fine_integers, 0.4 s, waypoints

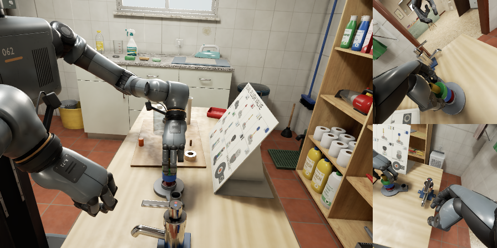R 409 -280 189, -16 36 -92, 97 -12 -21, 22, tips 17 28 124, 25 66 125, 6 66 125, -13 40 67. L 522 -14 97, 1 0 -100, -13 99 0, 53, tips 17 -12 124, 27 -81 125, 6 -81 125, -13 -40 64. Base. Camera 601 -622 520, -5 91 -42, 100 8 5
40916,-28004,18935,-20914,-17855,-1646,2167,1677,2751,12355,2521,6566,12458,560,6572,12464,-1310,4024,6691,52214,-1390,9661,-1987,31220,-46,5327,1697,-1157,12372,2669,-8138,12500,560,-8130,12499,-1318,-4046,6408,0,0,0

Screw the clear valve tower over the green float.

40905,-27996,18945,-20915,-17857,-1647,2182,1682,2776,12405,2562,6657,12466,560,6619,12506,-1329,4022,6701,51617,965,15964,-1995,31221,-47,6878,1697,-457,12372,2769,-8938,12500,560,-8930,12499,-1310,-4000,6686,-2,1,-3
